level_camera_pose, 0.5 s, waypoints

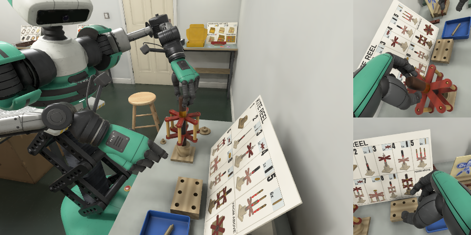R -64 321 370, 38 76 53, 80 1 -60, 24, tips 15 20 124, 15 74 126, 6 43 74, -10 40 66, -22 39 60. L 11 299 607, -2 100 0, -53 -1 85, 31, tips 15 -24 124, 23 -70 126, 7 -70 125, -10 -41 63, -22 -39 57. Base. Camera 549, -2 52 86, 100 3 0
R484580343538576553580501440024t500500500i500500500m500500500r500500500l500500500 L503575402498600500447499585031t500500500i500500500m500500500r500500500l500500500 B500500500

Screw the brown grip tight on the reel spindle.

Rr500500499 L502574402499600500400499494031i500499500r500501503l500500502
